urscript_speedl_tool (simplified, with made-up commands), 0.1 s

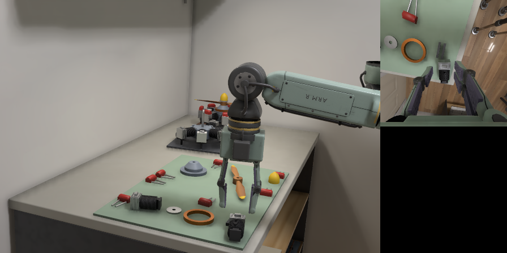R 117 366 883, 0 100 0, 99 0 -17, 48. Base. Camera 442, 1 24 97, 100 -5 0

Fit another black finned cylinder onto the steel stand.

speedl(in_tool([0.000, 0.000, 0.060, 0.00, 0.00, 0.00]), a=5)
rq_move(153)
set_base([0.000, 0.000, 0.00])
